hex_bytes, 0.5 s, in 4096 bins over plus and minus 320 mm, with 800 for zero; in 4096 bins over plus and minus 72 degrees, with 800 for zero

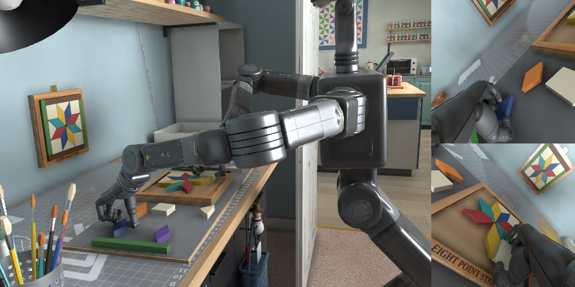R -40 389 1229, 2 100 8, -96 0 28, 28, tips 17 18 107, 16 77 107, 6 45 62, -10 43 56, -21 41 51. L -258 414 921, 0 100 0, 86 0 -52, 20, tips 17 -21 106, 17 -69 108, 6 -44 74, -10 -40 66, -21 -39 60. Base. Camera 1302, -1 22 98, 100 4 0

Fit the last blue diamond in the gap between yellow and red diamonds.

800800800800800800A0D7F57C981C7F8839827800800800800800800800800800800800800800800800F8380B7C37EF80D83E7EF8008007E48008007E48028007E5800800800
